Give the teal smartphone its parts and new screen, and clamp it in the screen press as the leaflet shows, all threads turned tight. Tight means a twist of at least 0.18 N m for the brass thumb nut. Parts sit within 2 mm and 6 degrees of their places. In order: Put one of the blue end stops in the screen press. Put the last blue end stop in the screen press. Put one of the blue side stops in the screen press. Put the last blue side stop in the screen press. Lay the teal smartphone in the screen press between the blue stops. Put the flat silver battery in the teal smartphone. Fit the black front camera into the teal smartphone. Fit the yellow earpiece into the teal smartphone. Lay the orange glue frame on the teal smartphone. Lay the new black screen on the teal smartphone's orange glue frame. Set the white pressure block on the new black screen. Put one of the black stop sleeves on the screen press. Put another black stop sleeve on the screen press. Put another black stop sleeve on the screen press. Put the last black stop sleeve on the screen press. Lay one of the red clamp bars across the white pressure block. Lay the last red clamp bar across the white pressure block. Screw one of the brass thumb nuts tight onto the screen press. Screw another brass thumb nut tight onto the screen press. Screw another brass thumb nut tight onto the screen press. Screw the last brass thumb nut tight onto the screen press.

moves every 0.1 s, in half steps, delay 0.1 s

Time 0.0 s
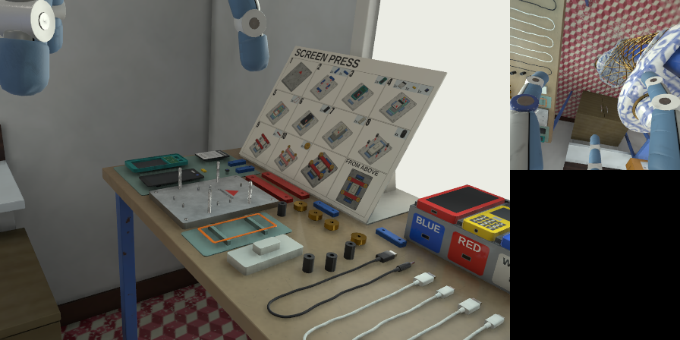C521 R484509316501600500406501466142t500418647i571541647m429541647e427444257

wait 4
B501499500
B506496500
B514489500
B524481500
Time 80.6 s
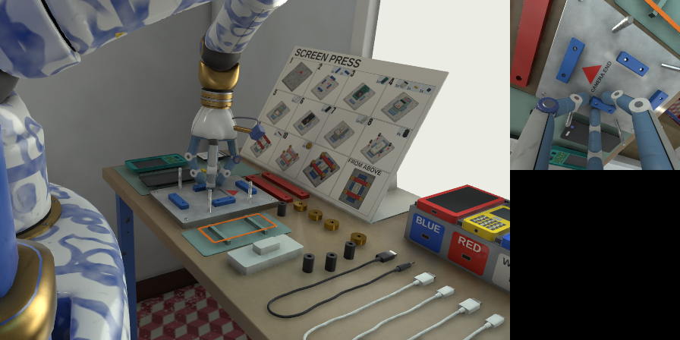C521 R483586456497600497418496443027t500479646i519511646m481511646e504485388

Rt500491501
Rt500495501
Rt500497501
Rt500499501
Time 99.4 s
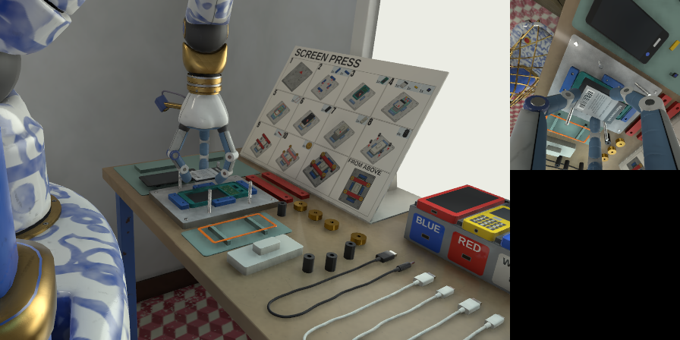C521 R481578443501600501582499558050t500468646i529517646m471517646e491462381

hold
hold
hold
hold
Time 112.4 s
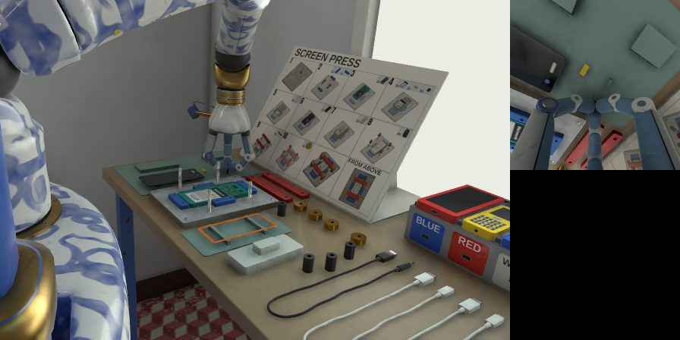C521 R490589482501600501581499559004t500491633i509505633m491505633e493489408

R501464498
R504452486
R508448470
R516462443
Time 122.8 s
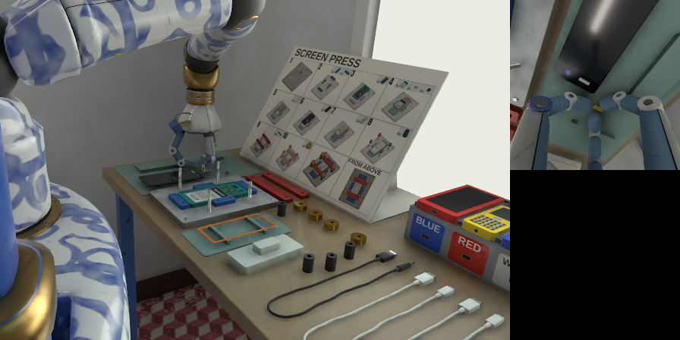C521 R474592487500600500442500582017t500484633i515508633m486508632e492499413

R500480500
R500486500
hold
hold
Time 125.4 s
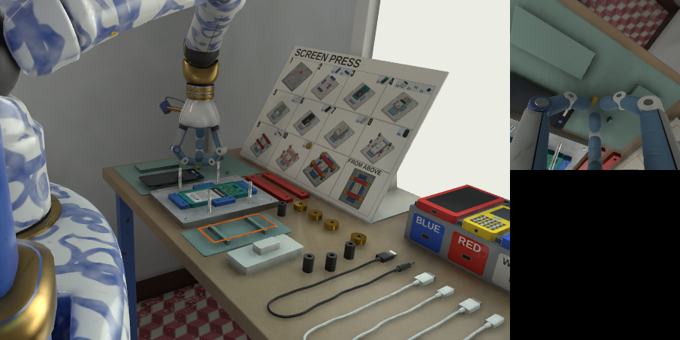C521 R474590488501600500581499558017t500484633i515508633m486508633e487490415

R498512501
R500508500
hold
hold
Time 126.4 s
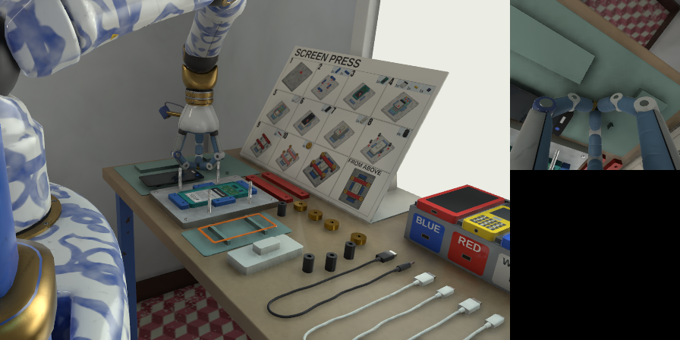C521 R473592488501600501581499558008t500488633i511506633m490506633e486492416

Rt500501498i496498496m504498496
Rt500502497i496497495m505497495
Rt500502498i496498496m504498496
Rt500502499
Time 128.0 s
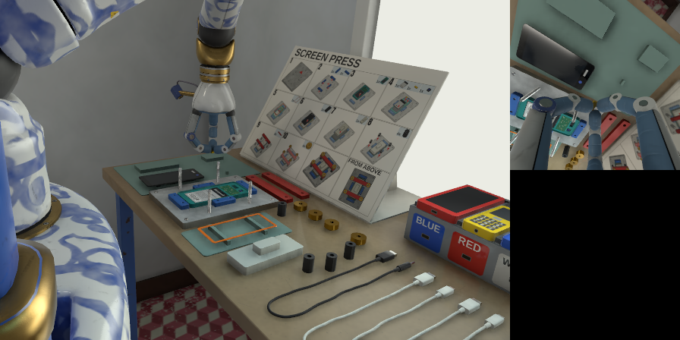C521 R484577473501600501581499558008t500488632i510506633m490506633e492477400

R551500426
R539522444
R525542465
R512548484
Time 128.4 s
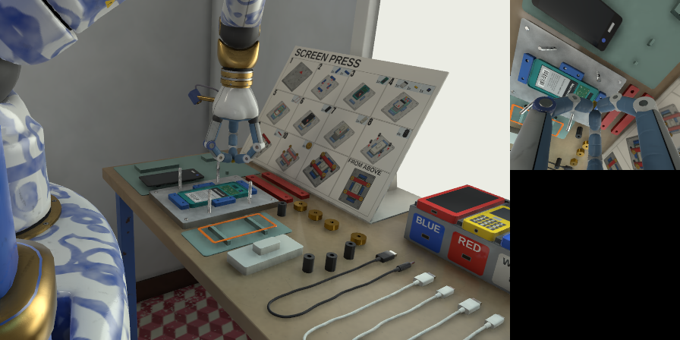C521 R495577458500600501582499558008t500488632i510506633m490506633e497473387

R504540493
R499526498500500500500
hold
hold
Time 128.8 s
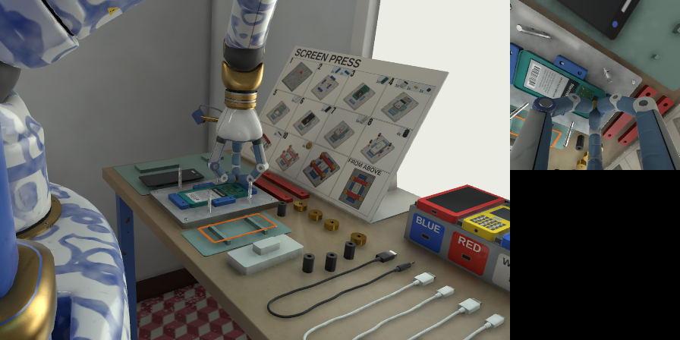C521 R496586455500600501581500558008t500488632i510506633m490506633e499477387

hold
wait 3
R500502500500502500500
R500504500
R501506502
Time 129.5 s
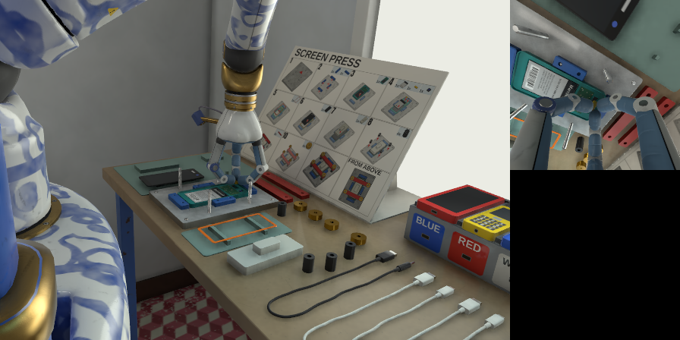C521 R496586455500600501582500558008t500488632i510506633m490506633e499477388

R500510500
hold
hold
hold
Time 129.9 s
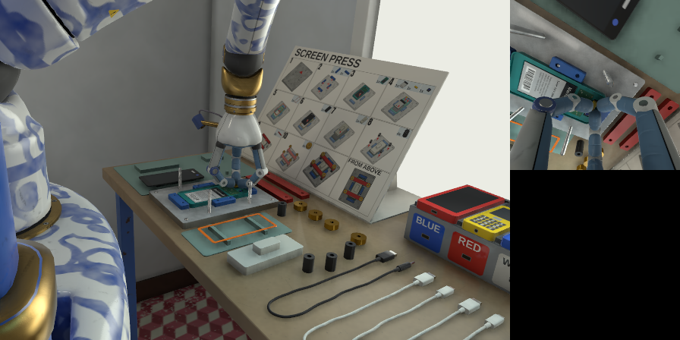C521 R496588455500600501582500557008t500488632i510506633m490506633e500478388

Rt500501500i498499499m502499499
Rt500499500i499500500m501500500
R500490500i501501500m499501500
R501474502t500498500i502501500m498501500
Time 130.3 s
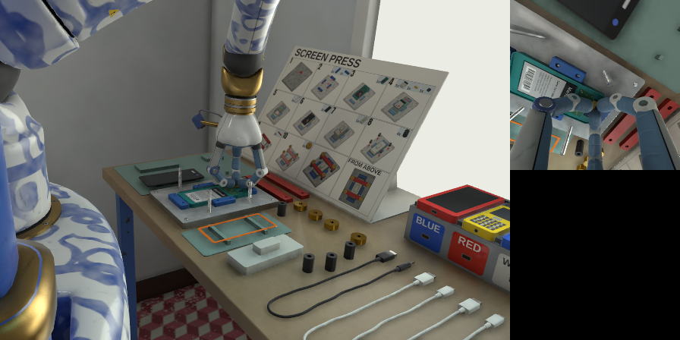C521 R496588455500600501582500557008t500488632i510506633m490506633e500478388

R501456502t500499500
R500440500
R500442500
R500456500
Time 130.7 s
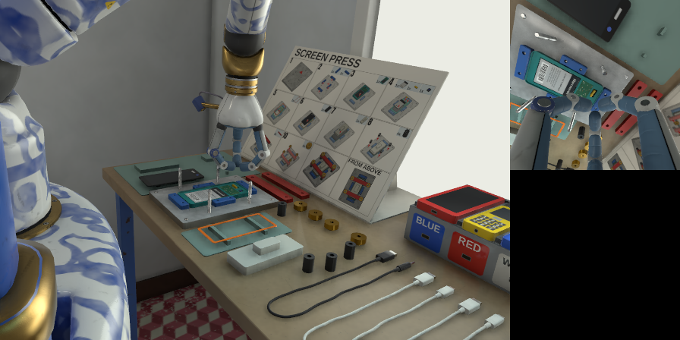C521 R496577456500600501582499557012t500487632i512507633m488507633e498473386

R501474502
hold
R500498500
hold
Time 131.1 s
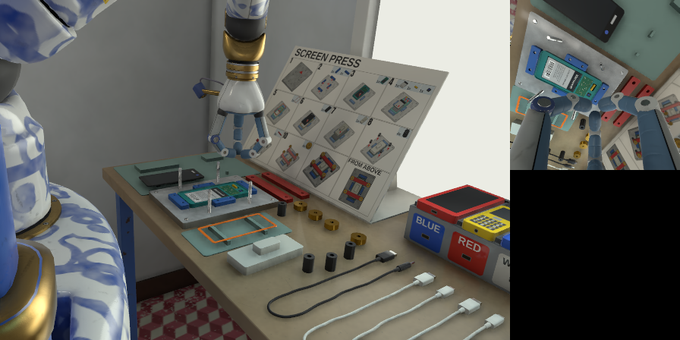C521 R496573456500600501582499557012t500487632i512507633m488507633e497470384

hold
R499514498500502500500t500498501i501501500m499501500
R499532498500504500500
R499542498500506500500t500499500
R498544499500506500500
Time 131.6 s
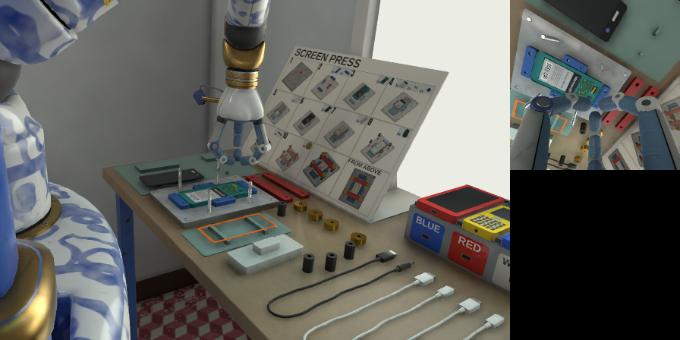C521 R496577455500600501583500555014t500485633i513508633m487508633e497472385

R497540497500504500500
R499532496500504500500
R499518498
hold
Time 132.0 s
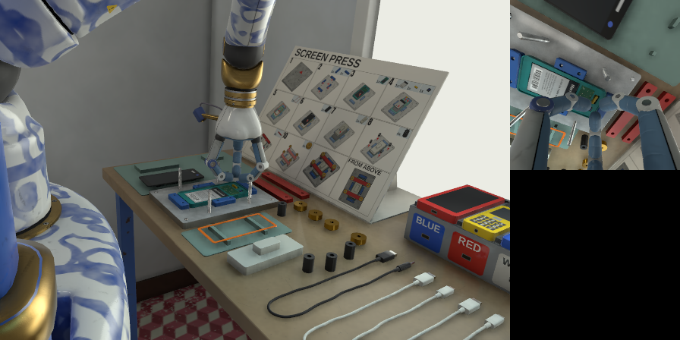C521 R496585455500600500585500553014t500485632i513508633m487508633e499475387

hold
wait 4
R500506500
R501512502
R501512502
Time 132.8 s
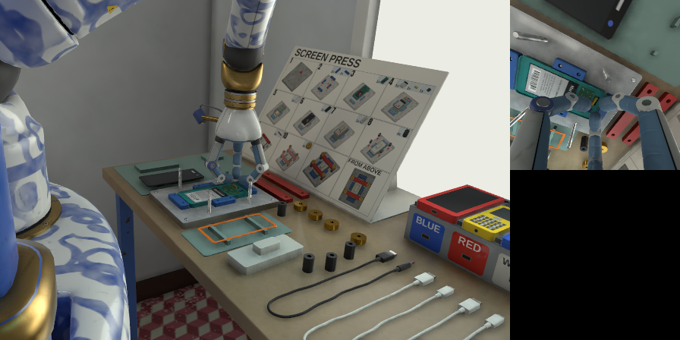C521 R496586455500600500585500553014t500485632i513508633m487508633e499476388

R500510500
hold
hold
hold
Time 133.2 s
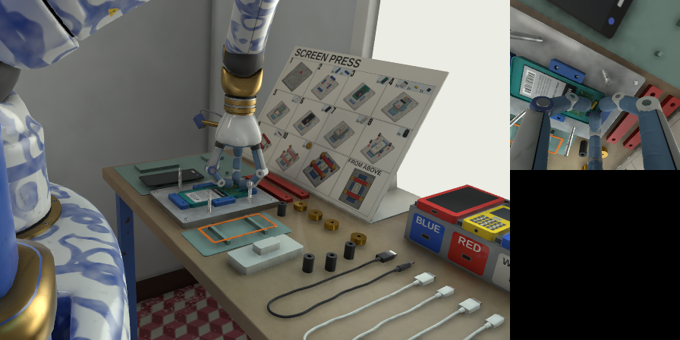C521 R496588455500600500585500553014t500485632i513508633m487508633e499477388

Rt500505500i496497500m505497500
hold
Rt500505500i496497500
Rt500505500i495497500m505497500
Rt500499500i498499500m501499500
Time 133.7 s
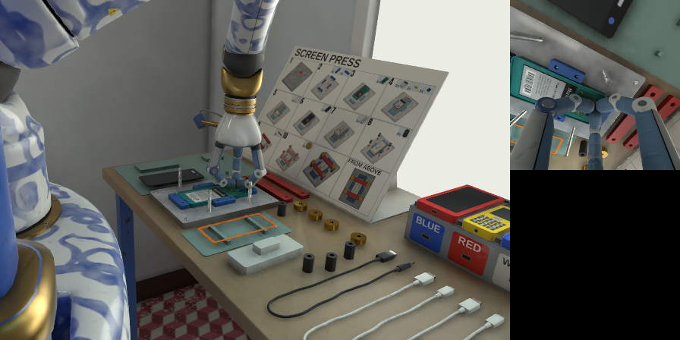C521 R496588455500600500585500553005t500490633i509505633m491505633e499477388

Rt500501498i497498497m503498497
Rt500502498i497498497m504497497
hold
Rt500503500
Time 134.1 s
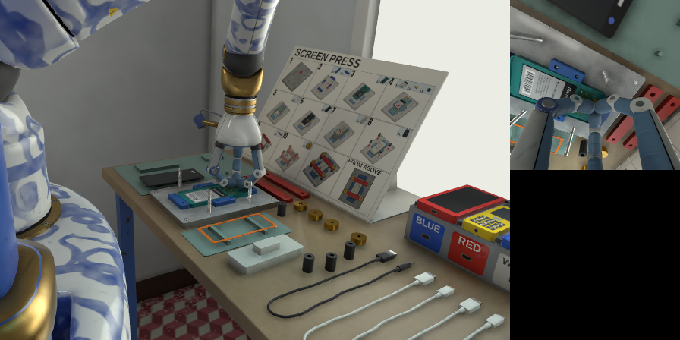C521 R496588455500600500585500553000t500491632i507504632m493504632e499477388

Rt500501501i499500501m500501500
R498500501t500504501i496498501
Rt500501499i498499498m503498498
Rt500502498i497498497m505497497
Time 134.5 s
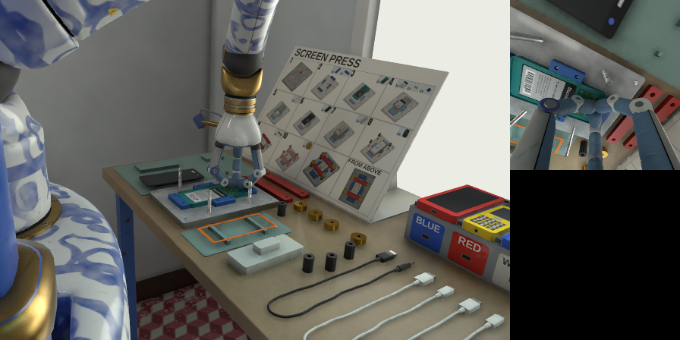C521 R496588455500600501585500553000t500493633i507504634m493505633e499477388

Rt500502498i497497497m505496497
hold
R500496500t500502499i496498498
R500494500
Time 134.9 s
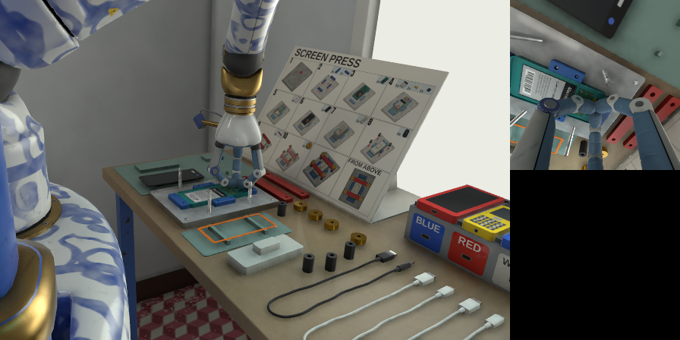C521 R496588455500600500585500553000t500493632i507504633m493504633e499477388

R500492500
R500488500
R500482500
R500478500
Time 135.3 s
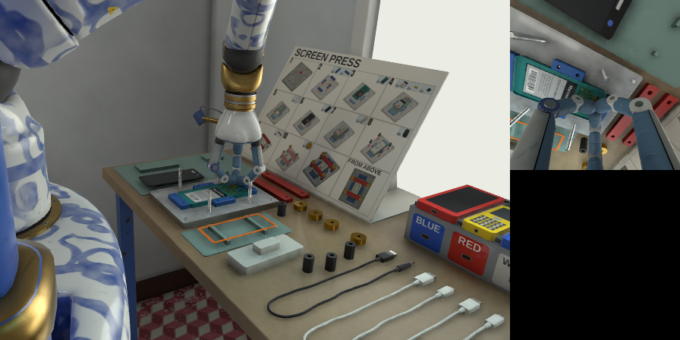C521 R496586455500600501585500553000t500493632i507504633m494504633e499476388

R500480500
R500486500
hold
hold
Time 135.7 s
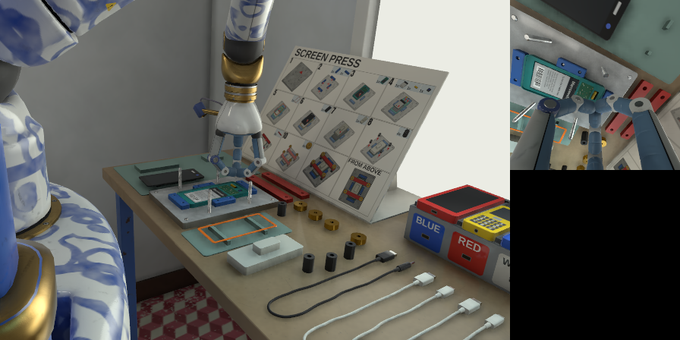C521 R496582455500600501585500553000t500493632i507504633m494504633e498474386

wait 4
R500478500
R500458500
R500454500
R500464500
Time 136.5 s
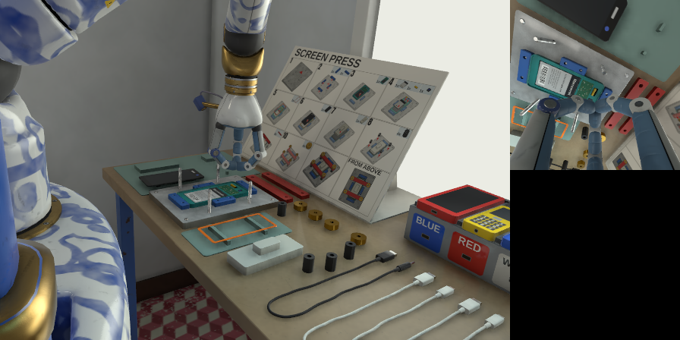C521 R496578455500600501585500553000t500493632i507504633m494504633e497472385

R500480500
R500494500
hold
hold
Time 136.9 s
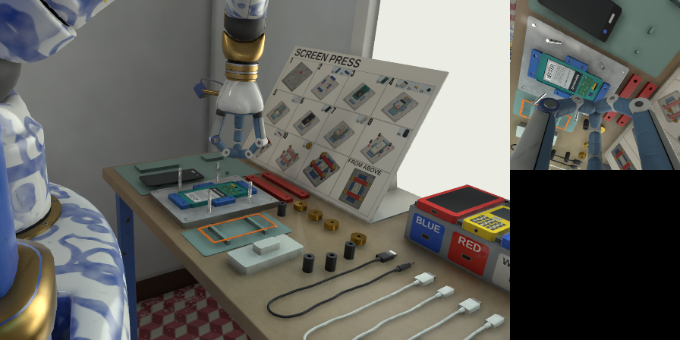C521 R496573455500600501585500553000t500493632i507504633m494504633e496470384

Rt500502499m504497498
Rt500494505i504503505m497502504
Rt500476515i525515516m475514516
Rt500449518i543525517m457525517
Rt500439509i549529510m445532508
Rt500458501i537522500m463521500
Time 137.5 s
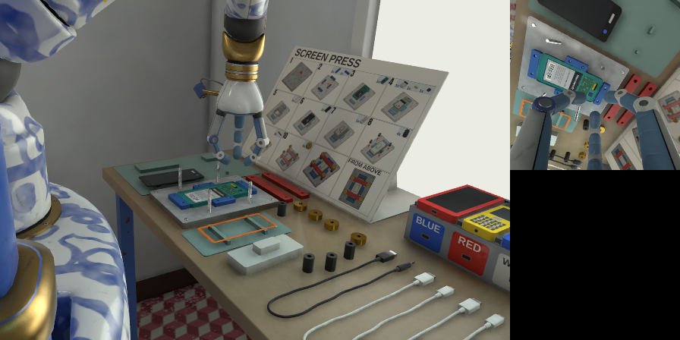C521 R496573455500600500585500553050t500467648i529517649m472516649e496470384

Rt500476495i525514495m476514495
Rt500489496i513507495m488507496
hold
Rt500498500
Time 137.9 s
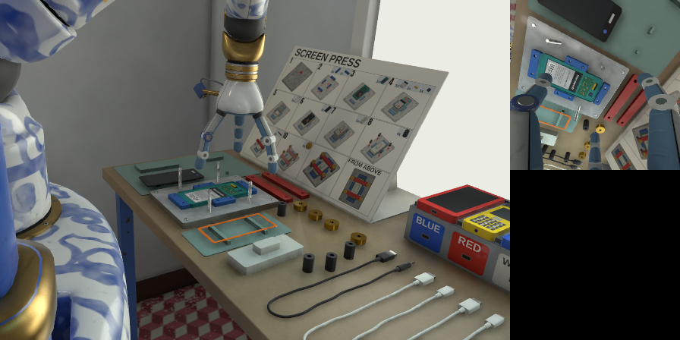C521 R496573455500600500585500553142t500421648i568539648m432539648e496470384

R502500501t500510500i497499500m504498500
R508504506500498500500t500516500i492495500m509495500
R514512510t500511499i490494500m510494500
R522518516500496500500t500506499i491495499m509495499
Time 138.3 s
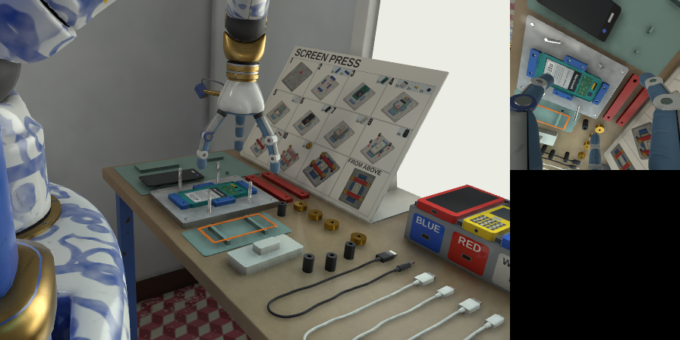C521 R497573456500600500585500553133t500429647i566538647m434538647e497470384

R525522522500494500500t500504500i491495500m509494500
R528524523500494500500t500504500i490494500m510494500
R528524523501494498500t500505500i490494500m510494500
R525522522501494498500t500506500i496498500m504498500
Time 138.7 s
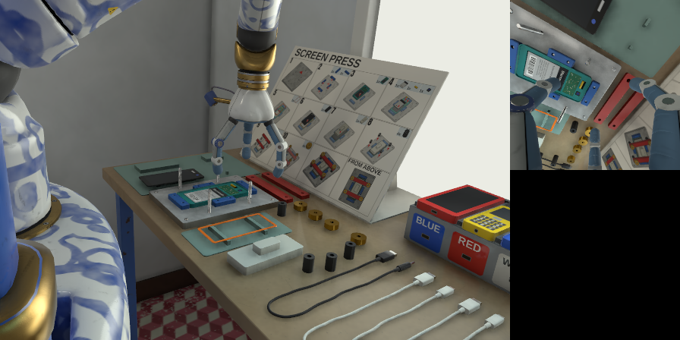C521 R502578460500600500583500556110t500436647i554531647m446531647e499477388

R522518516t500507500i496498500m504498500
R516512512500496500500i499500500m501500500
R509506508t500501500i492495500m508495500
Rt500497500i499499500m501499500
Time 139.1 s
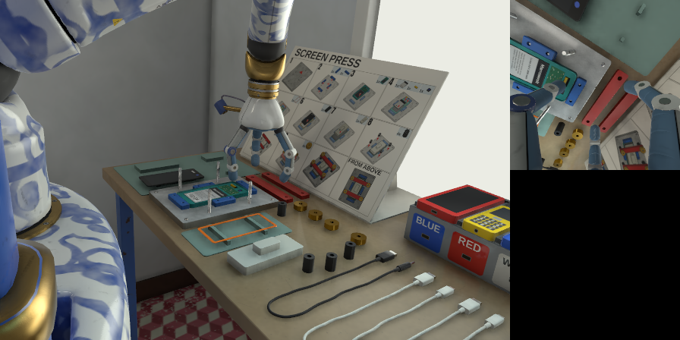C521 R507582463500600500581500559096t500444647i548528647m452528647e501482391

Rt500503500i499499500m501499500
R500500500t500508499i492495499m508495499
Rt500501500i501500500m499500500
Rt500501500i502501500
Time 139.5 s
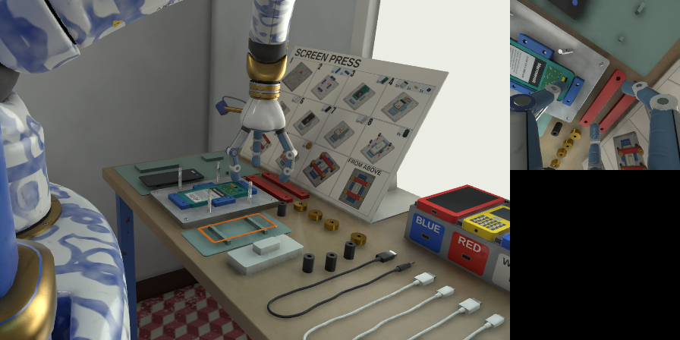C521 R507582464501600500580499559087t500447647i544525647m456525647e501482391

Rt500499500
hold
Ri501501500
Rm500501500
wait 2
R500506500
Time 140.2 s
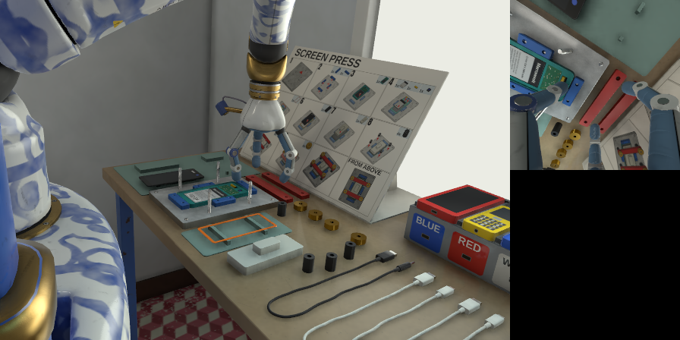C521 R507582464501600500580499559090t500447646i546526647m454526647e501482391

R500512500
R500510500
R500506500
R498502499
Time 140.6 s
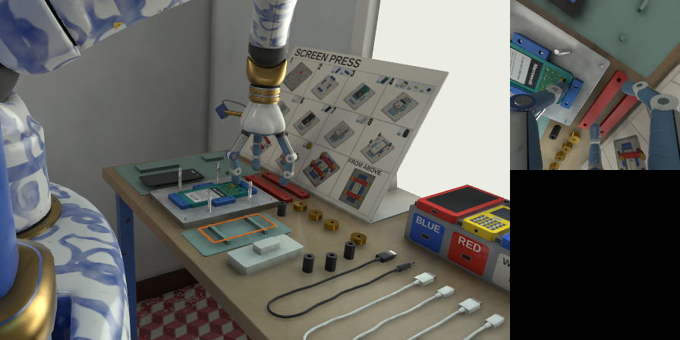C521 R507584464500600500580499559090t500447646i546526647m454527647e501483392

R497500497
R496500495
R494500495
R495498497
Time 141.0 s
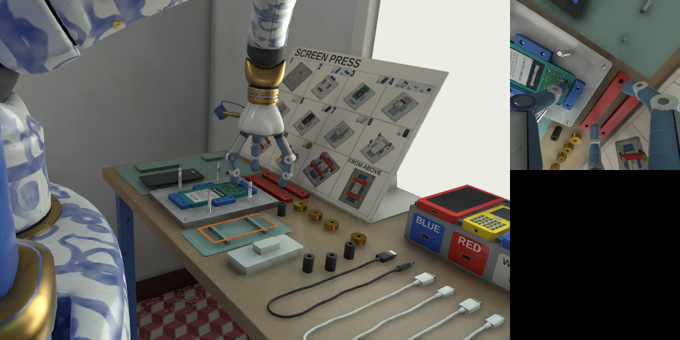C521 R506585463501600500581499559089t500448646i546526647m454527647e501483391

R495498497
R494500495
R494500495t500499501
R494500495t500499501
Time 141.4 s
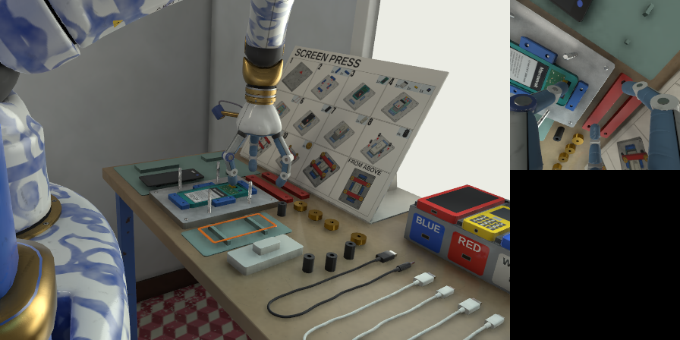C521 R505584463500600500580500559090t500447646i546526647m454527647e501482391

R493500496
R495498497
R498494499
R499486498t500500499
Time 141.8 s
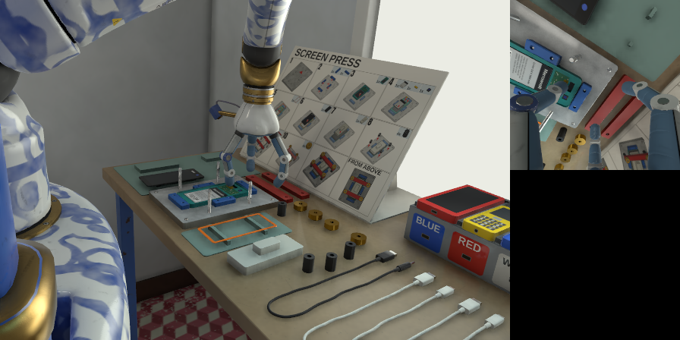C521 R504584462500600500580500559090t500446647i546526647m454527647e501481390

R500482500
hold
R500496500
hold
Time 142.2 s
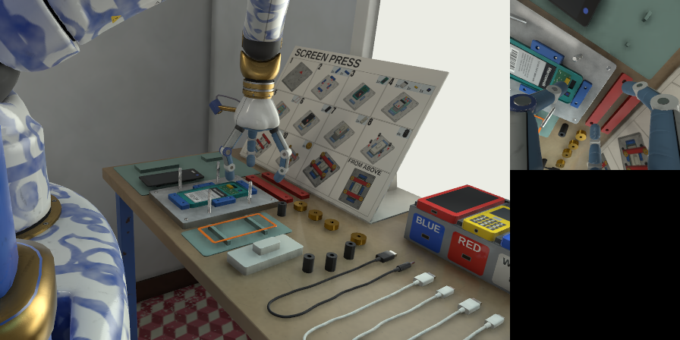C521 R504581462500600500580499559090t500447646i546526647m454527647e500480390

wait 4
R504502493
R508506485
R509508481
R507510481
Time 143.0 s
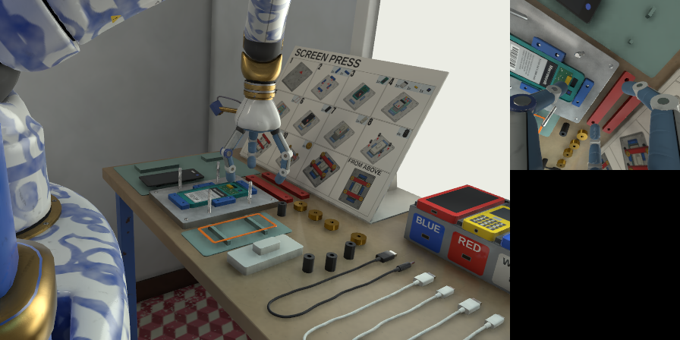C521 R505582460500600500581499559090t500447646i546526647m454527647e501480388

R505512488
R503512495
R502508499
R500504500
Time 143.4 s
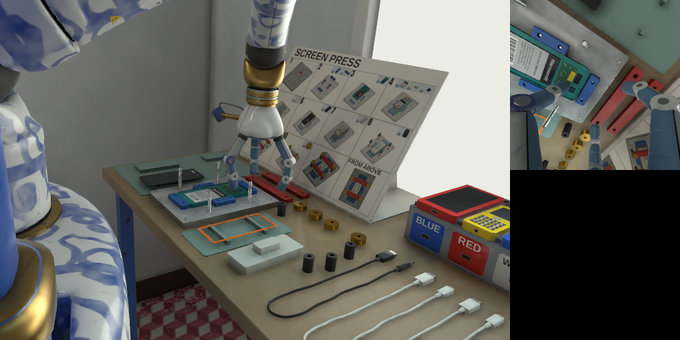C521 R506584457500600500580500559090t500447646i546526647m454527647e502480387

R502502499
hold
R502498499
R502496499
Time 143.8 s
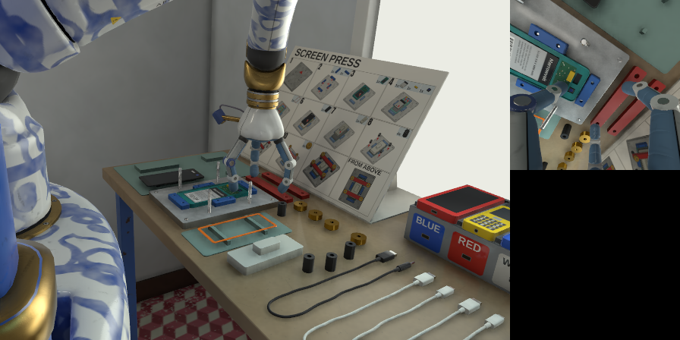C521 R506585457500600500580500559090t500447646i546526647m454527647e502481387

R502492499
R500488500
R500484500
R500482500
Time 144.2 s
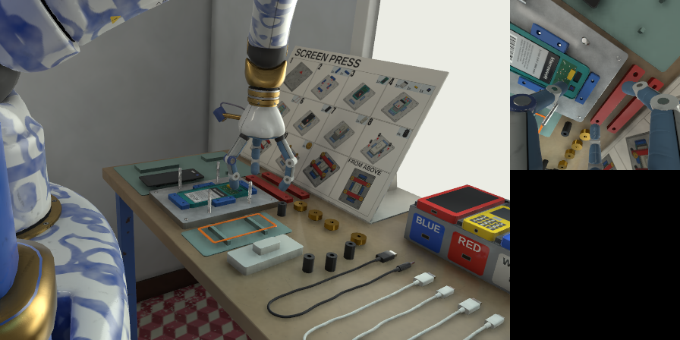C521 R507584457500600500581499559090t500447646i546526647m454527647e502480386

R499486498
hold
hold
hold
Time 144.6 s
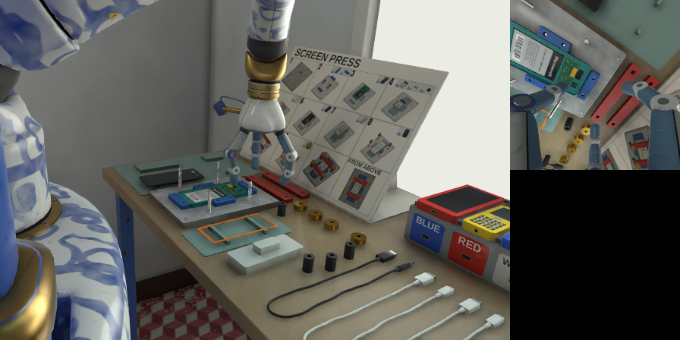C521 R507581457500600500580499559090t500447646i546526647m454527647e501478386

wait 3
R499510502
R497518503
R498518501
R498514501
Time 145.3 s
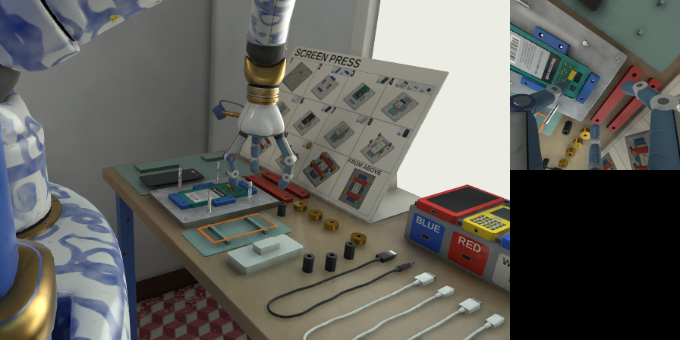C521 R506583458500600500581500559090t500447646i546526647m454527647e501480386

R500508500
R502504499
hold
R501500498
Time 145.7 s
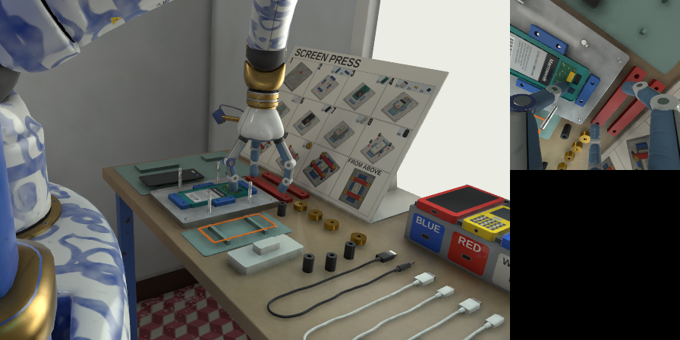C521 R506585457500600500580500559090t500447646i546526647m454527647e502481387

R503500497
hold
R502494499t500501501
R500488500
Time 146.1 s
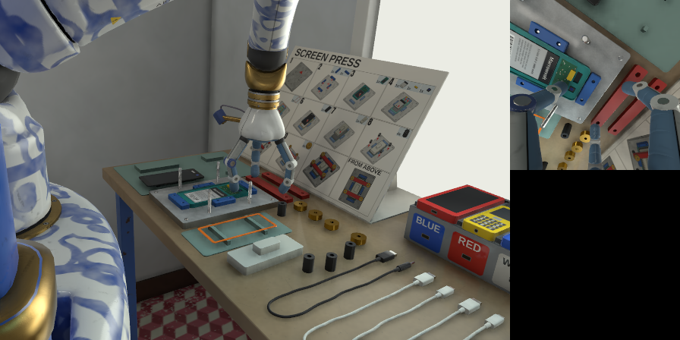C521 R507585457500600500580500559090t500447646i546526647m454527647e502481387

R500482500
R500480500
R500486500
hold
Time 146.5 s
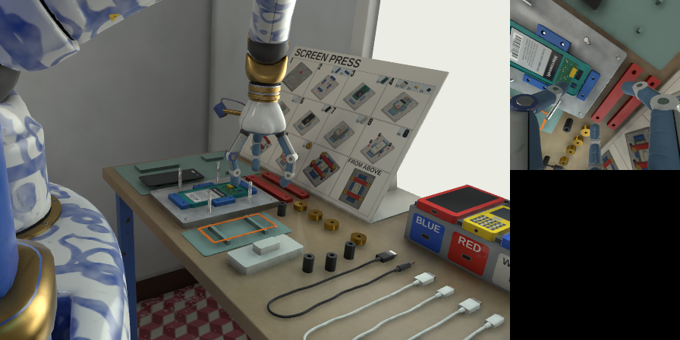C521 R507581457500600500580499559090t500447647i546526647m454527647e501479386

Rt500500499
hold
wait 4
R498486499
R491472499
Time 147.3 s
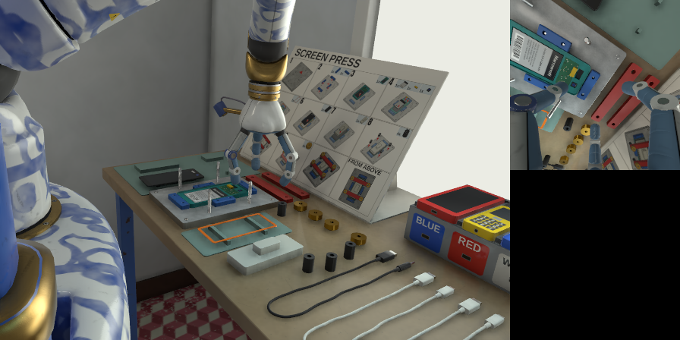C521 R507581457500600500581500559090t500448646i546526647m454527647e501479386

R475466495500502500500
R464468492
R467476493500502500500
R477484494
